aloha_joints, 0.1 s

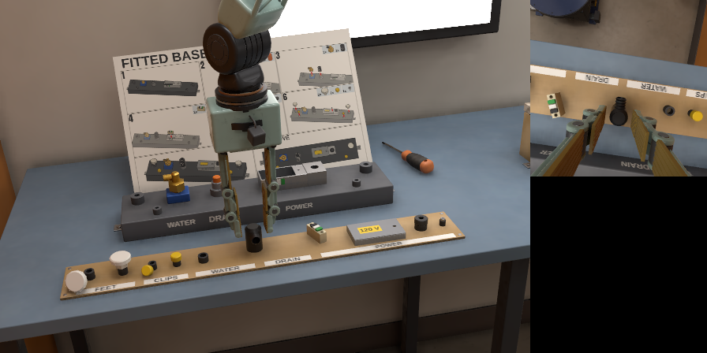R joints 54 46 101 0 33 35, 491 -641 69, 0 0 -100, 100 2 0, 46. Torso joints 152. Base. Camera 604 395 677, -12 -89 -45, -98 17 -6
[0.947, 0.803, 1.770, -0.002, 0.568, 0.611, 0.26, 0.152, 0.000, 0.000, 0.000]

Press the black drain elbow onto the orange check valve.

[0.946, 0.818, 1.776, -0.003, 0.542, 0.612, 0.26, 0.152, 0.000, 0.000, 0.000]
